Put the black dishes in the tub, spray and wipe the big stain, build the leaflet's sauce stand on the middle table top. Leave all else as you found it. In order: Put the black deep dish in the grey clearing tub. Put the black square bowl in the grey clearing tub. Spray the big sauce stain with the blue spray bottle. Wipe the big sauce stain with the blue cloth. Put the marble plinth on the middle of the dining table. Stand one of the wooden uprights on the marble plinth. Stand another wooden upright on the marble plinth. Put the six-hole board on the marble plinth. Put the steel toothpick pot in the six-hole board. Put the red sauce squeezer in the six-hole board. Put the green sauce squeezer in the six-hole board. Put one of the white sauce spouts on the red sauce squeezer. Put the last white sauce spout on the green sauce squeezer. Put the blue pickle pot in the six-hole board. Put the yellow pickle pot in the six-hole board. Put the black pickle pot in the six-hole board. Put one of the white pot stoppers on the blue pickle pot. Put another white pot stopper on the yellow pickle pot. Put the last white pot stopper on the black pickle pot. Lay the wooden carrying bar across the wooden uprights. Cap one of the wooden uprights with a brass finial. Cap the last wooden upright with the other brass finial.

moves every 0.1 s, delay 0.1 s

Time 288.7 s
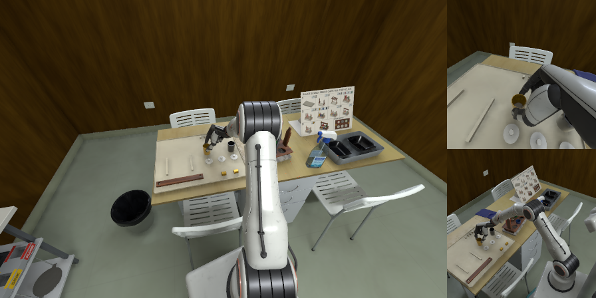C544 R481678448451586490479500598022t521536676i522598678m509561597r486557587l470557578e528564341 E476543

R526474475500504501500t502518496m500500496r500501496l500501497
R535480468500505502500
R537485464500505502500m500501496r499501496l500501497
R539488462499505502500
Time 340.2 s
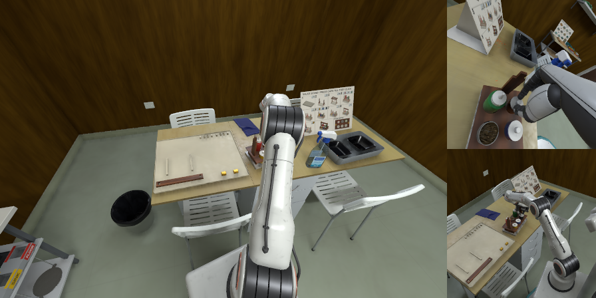C544 R594670443499600501600501496008t521545677i522586678m509564589r486561579l469560572e543568343 E476543

hold
R499498499
R499499499
R499504499t502513496i502489496m500500503r500499502l501499502
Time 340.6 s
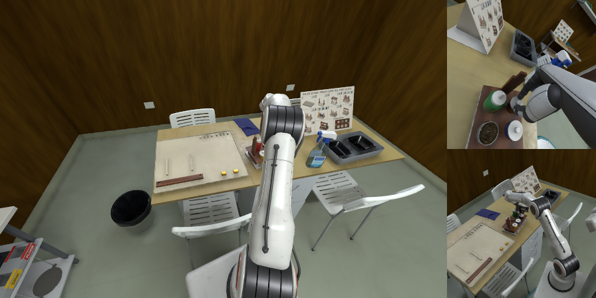C544 R594670442499600501600501496009t521545677i522585678m509564589r486561579l469560572e543568343 E476543

R500509499t501504499i500498499m500499506r500498505l501497507
R500507499t501498500i499504500m500498513r500497511l501498508
Rt501497500i499505500m500499508r500498507l500498505
Rt500496500i499505500l500500502
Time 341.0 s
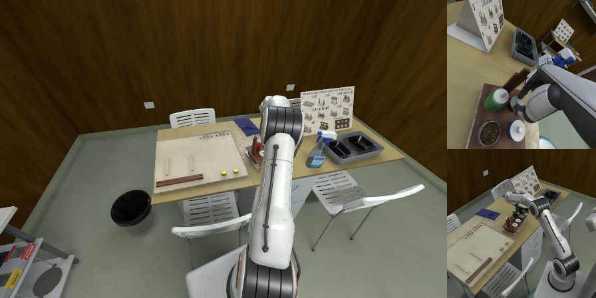C544 R594673443499600500600501496009t521545676i522588678m509562599r486558588l469557579e543569344 E476543

R499497498t500498500m499500503r500500503l500500502
R499487499i499500500m499499505
R500476499r500500503l501500502
R500474499i500499500m500500503r500500503l501500502
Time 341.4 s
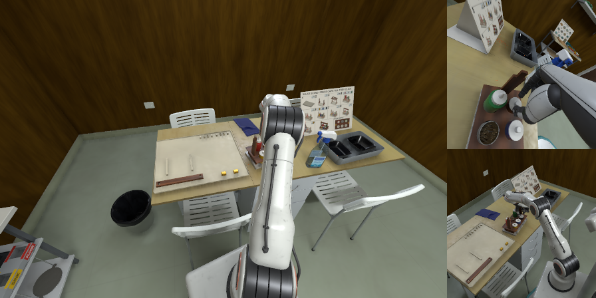C544 R594669443499600501600501496013t521542677i521591678m509561604r486557591l469557582e543568343 E476543

R500480499
R499489499m499501501l500499501
Rl500499501
R500499499l501499501
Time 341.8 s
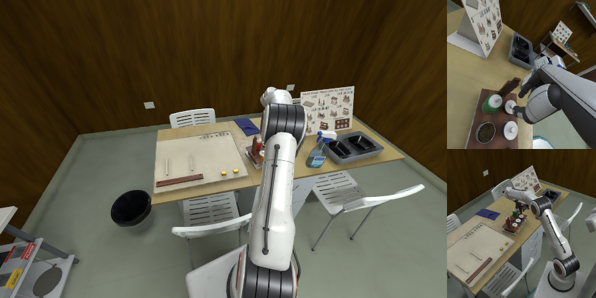C544 R594662443499600501600501496013t521542677i522591678m508561605r486557594l469556584e543566342 E476543

Ri501500500
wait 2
Rt500499501i500503501m499500500
Rt500487503i499517503
Rt500467503i499537502
Rt500452499i500548498m499500500
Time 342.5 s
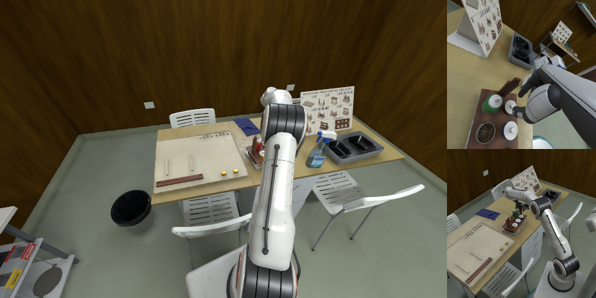C544 R594662443499600501600501496019t521539678i523596680m507562606r486557594l470556584e543566342 E476543

Rt500456496i501539495
Rm501500500
Ri500508498m501500500
hold
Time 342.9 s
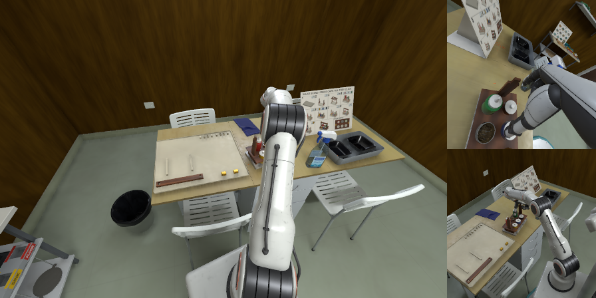C544 R594662443499600501600501496095t521487676i523646677m507562606r486557594l470556584e543566342 E476543

Ri499500500
Rm501500500
Ri499500500
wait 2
R488501490500495500500t500509501i499496501
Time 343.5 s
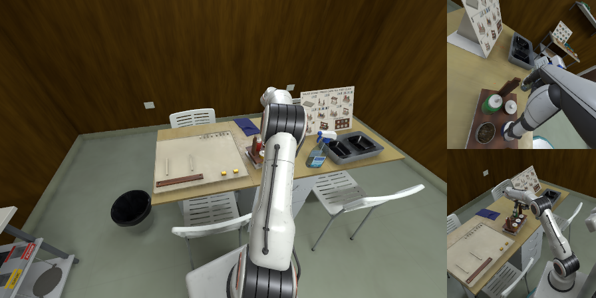C544 R594662443499600501600501496100t521484675i522649676m509562606r486557594l470556584e543566342 E476543

R476502481500490500500t500515502i499491502
R466503473501486500500t500516501i500489501
R461504470500484500500t500513500i500488500
R457505469500483500500t500511500i500488500
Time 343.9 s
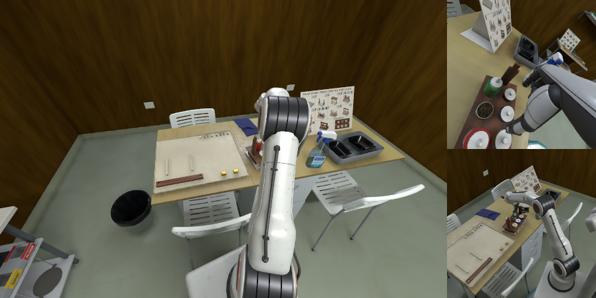C544 R583664434499600501599501512078t522500677i521637678m509562606r486557594l470556584e539557334 E476543

R456505470500483500500t500513500i500487500
R456506471500483500500t500514500i500486500
R456506473499483501500t500512499i500488500
R455506475499482501500t500509495i500487495
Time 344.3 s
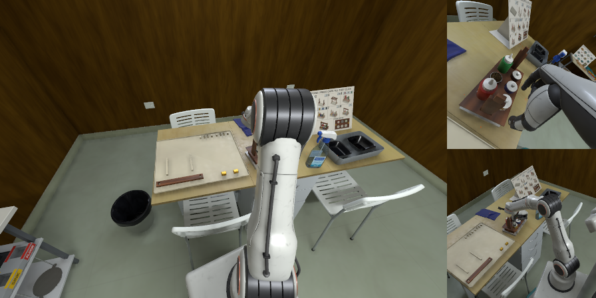C544 R564667422500600501593499538054t521516677i521620678m509562606r486557594l470556584e532546320 E476543

R454506476500482501500t500508489i500488488
R454506478500483501500t501509483i502488481
R454506480499483501500t500504490i502490484
R453507482499482501500t501504490i501497491
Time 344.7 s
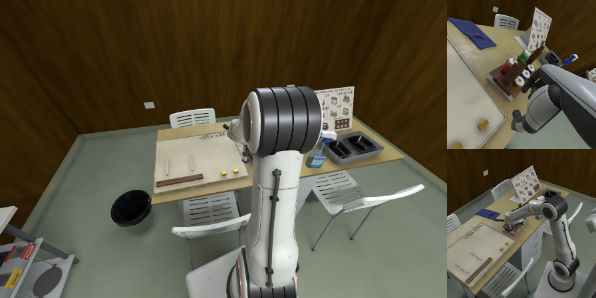C544 R543670412500600501579499561032t522529662i523603662m509562606r486557594l470556584e528541308 E476543

R452507483499482501500t501506494i499500500
R452507484500483501500t501505496i500498499
R452507486500483501500t501503498
R451508488499483501500
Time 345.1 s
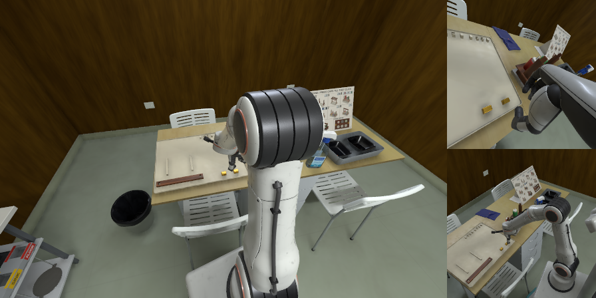C544 R522673404501600501560499580026t523534656i523600657m509562606r486557594l470556584e524538302 E476543

R451508490499483501500
R450508492500483502500
R450508492500483502500
R450509493499483501500
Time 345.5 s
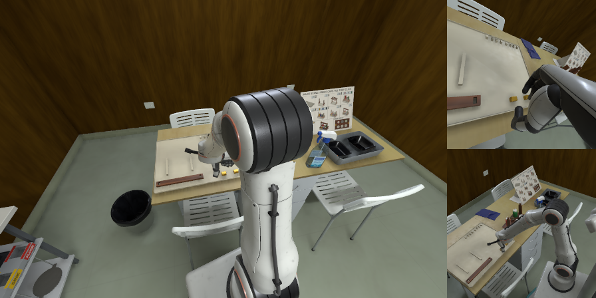C544 R500677399500600501536499593025t524534655i524598656m509562606r486557594l470556584e520538300 E476543

R450509496500483501500
R450510497500483501500
R450510497500483501500
R450510499500483502500
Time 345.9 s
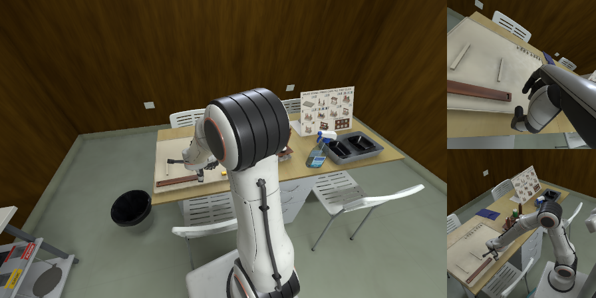C544 R478682397501600500511500599025t524534655i524598656m509562606r486557594l470556584e514540303 E476543

R450510500500484502500
R452510502500485501500
R455509502501485501500
R466507502501489501500
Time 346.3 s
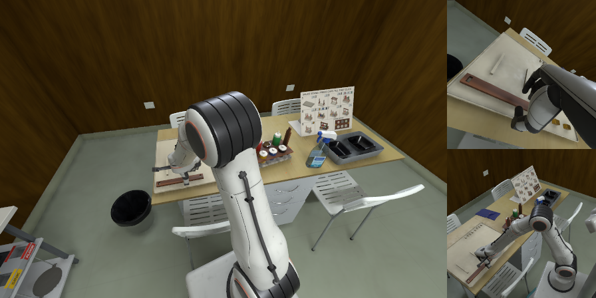C544 R456687396501600500487500599025t524534655i524598656m509562606r486557594l470556584e506544308 E476543

R476503502500493502500
R488500503500496502500
hold
hold
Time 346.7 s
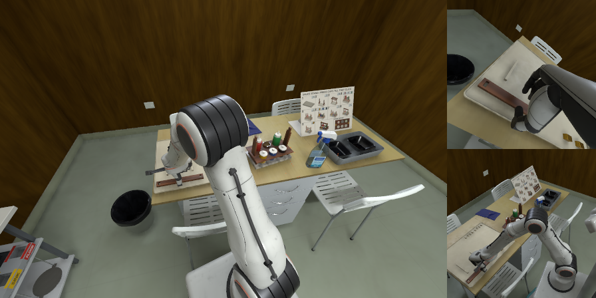C544 R447689396500600500477500597025t524534655i524598656m509562606r486557594l470556584e502547311 E476543

hold
hold
hold
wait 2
R502499500
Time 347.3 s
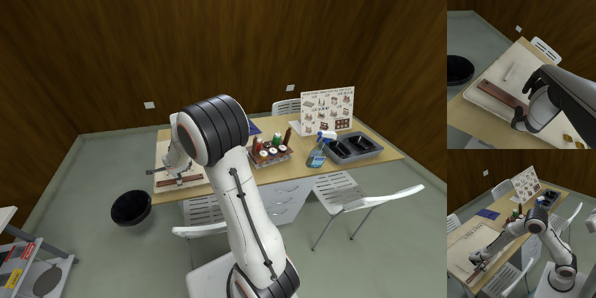C544 R447689396500600500477500597025t524534655i524598656m509562606r486557594l470556584e502547311 E476543

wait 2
R501499500
hold
R501504500
R501514499
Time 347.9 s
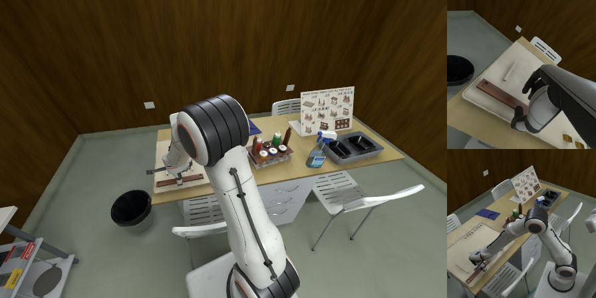C544 R447689397500600500477500597025t524534655i524598656m509562606r486557594l470556584e502547312 E476543

R501520498
R501519498
R501512499
hold
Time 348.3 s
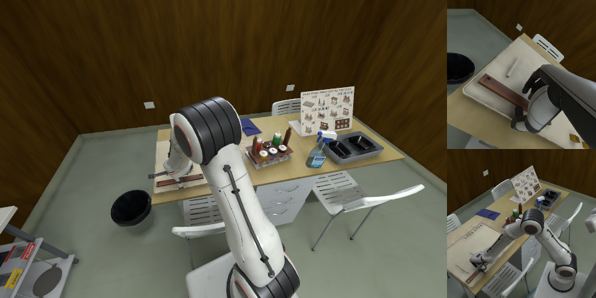C544 R448696396500600500477500597025t524534655i524598656m509562606r486557594l470556584e499550315 E476543

R501500499
hold
hold
Rt500505500i500496500
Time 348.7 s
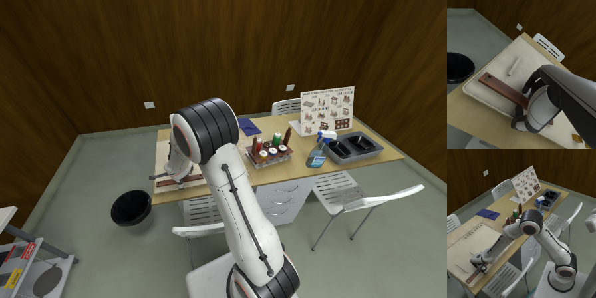C544 R448697396500600500477500597024t524535655i524598656m509562606r486557594l470556584e499551316 E476543

hold
Ri500496500
Rt500502500i500495500
R500499500t501502500
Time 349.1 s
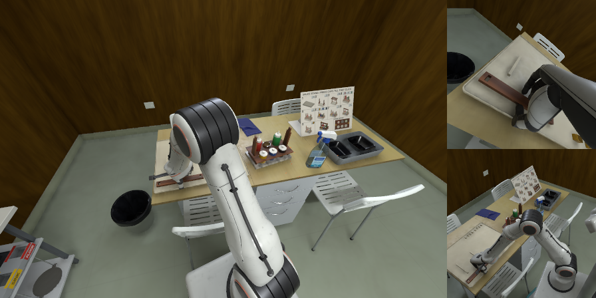C544 R448698396500600500477500597018t524539655i524595656m509562605r486557594l470556584e499551316 E476543

Ri501495500
Rt501503500i501495500
Rt500503500i501495500
Rt500501499i500498499
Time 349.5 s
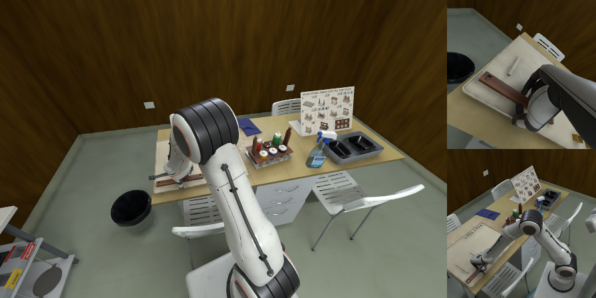C544 R447698396500600500477500597013t525541655i525590657m509561605r486557594l470556584e499551316 E476543

Rt500506497i501493497m500500496r500500496l500500497
Rt501512495i502488494l501500496
Rt501513495i502487494m500500495r500500496
Rt501515495i502486494m500500495r500500496l501501496
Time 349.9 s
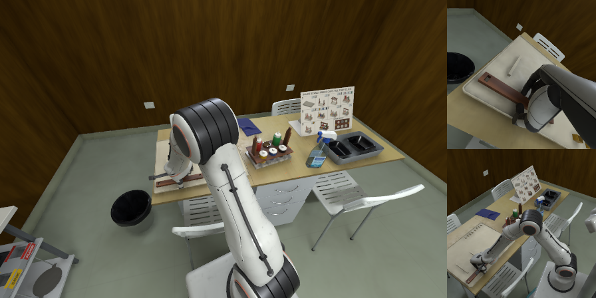C544 R447698396500600500477500597011t524542654i525588656m509561602r486557591l470556581e499551316 E476543

Rr500500496
R501494500t502515495m500500496r500500496l501501497
R502485500m500500496r500501496l500501497
R507476504
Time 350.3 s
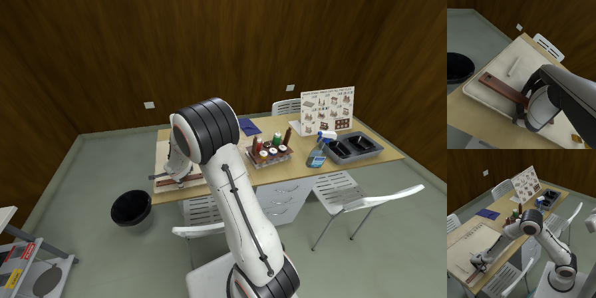C544 R448696396500600500477500597011t524543654i525588656m509562596r486557586l470557577e499551316 E476543

R515469511501501500500m500500496r500501496l500501497
R523465518m500501496r499501496l500501497
R527464521500501500500
R530464523500502500500m500502497r499502498l500501498
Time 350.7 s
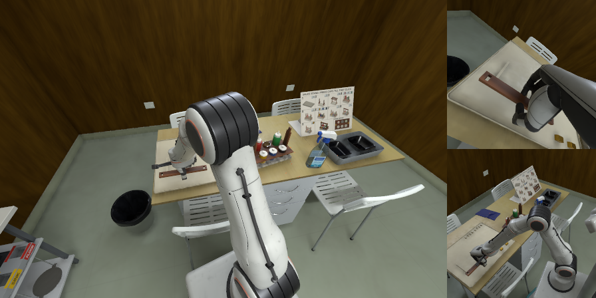C544 R455683402500600501478499598011t525543654i525588656m509562591r486558581l469558573e506545311 E476543

R532467523
R533470524500501500500
R534471525r500502499
R536473526
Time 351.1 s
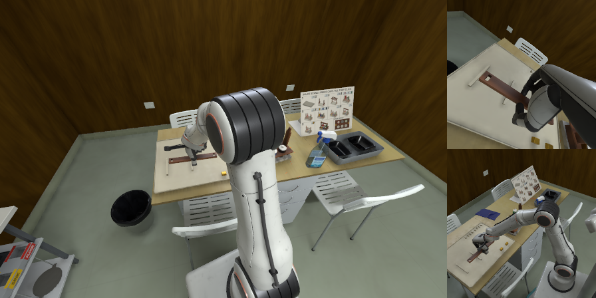C544 R468669413499600501480499598012t525543654i525588656m509564589r486560580l469559572e515542307 E476543

R537476526
R539479526
R541481526
R541484525
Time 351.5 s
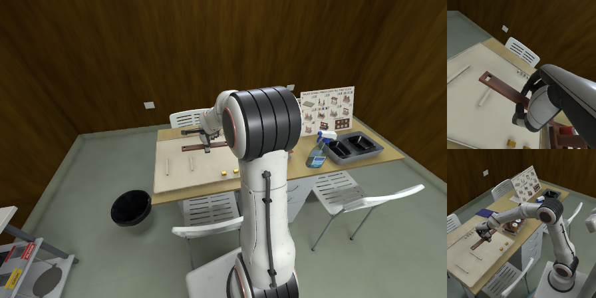C544 R485659425499600501480499598012t525543654i525588656m509564589r486561579l469559572e520541308 E476543

R542486524
R544487523501499499500
R545488523501498500500
R545490522501498500500
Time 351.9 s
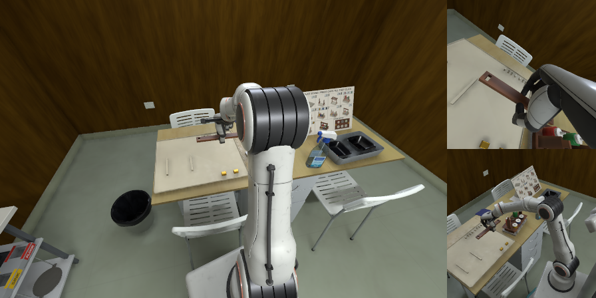C544 R503653436499600501479499598012t525543654i525588656m509564589r486561579l469559572e526542312 E476543

R546492520501498499500
R546493518501498499500
R548493517501498500500
R549493514501498500500
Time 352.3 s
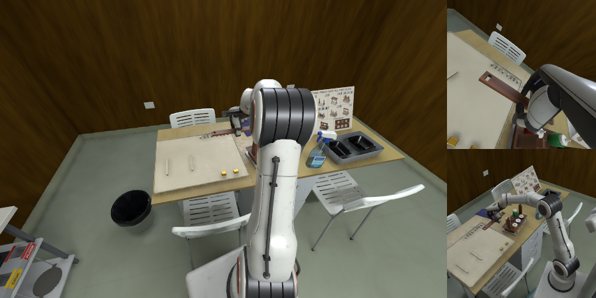C544 R524650446499600502476498597012t525543654i525588656m509564589r486561579l469559572e532545318 E476543

R549493512500497499500
R549493510500497499500
R549493507500497500500
R550492503500496500500
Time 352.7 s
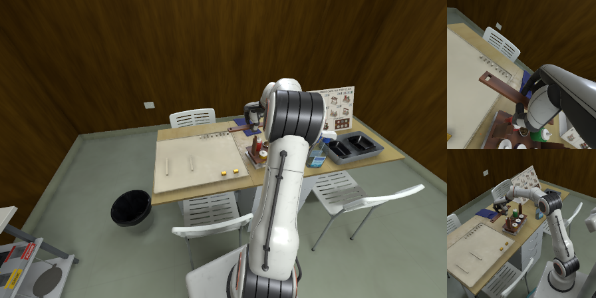C544 R546647451500600501471499596012t525543654i525588656m509564589r486561579l469559572e540549324 E476543

R550490500500496500500
R548491498500497500500
R545493496500497499500
R532501496500497499500
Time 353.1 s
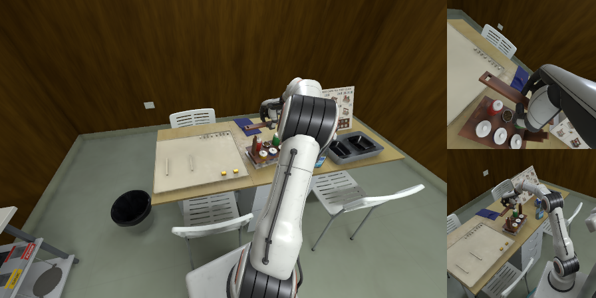C544 R567644452499600501466499594012t525543654i525588656m509564589r486561579l469559572e548554327 E476543

R514511497
R503513498
R499506498
hold
